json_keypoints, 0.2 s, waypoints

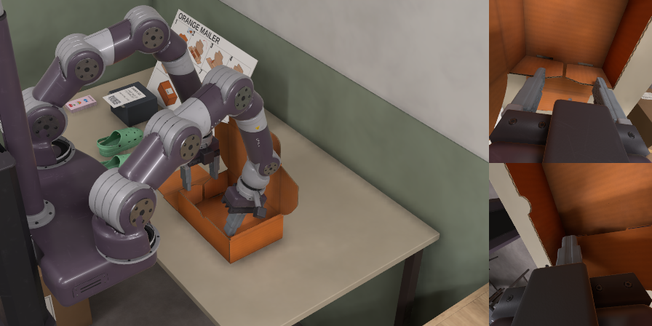R 397 -73 61, -33 17 -93, 93 -13 -35, 0. L 436 117 83, -1 0 -100, -100 2 1, 76. Base. Camera -444 -1255 1349, 48 64 -60, 80 -60 0
{"right": {"points": [436.6, -93.7, 172.5, 387.9, -71.9, 64.6, 406.5, -74.5, 57.5]}, "left": {"points": [438.0, 116.7, 202.9, 388.3, 117.6, 83.5, 484.5, 116.0, 82.2]}, "base": [0.0, 0.0, 0.000]}

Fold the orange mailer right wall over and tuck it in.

{"right": {"points": [439.1, -112.4, 156.6, 375.9, -83.4, 58.2, 393.4, -84.7, 48.6]}, "left": {"points": [435.5, 117.1, 192.0, 388.4, 118.0, 71.8, 483.8, 116.5, 72.2]}}
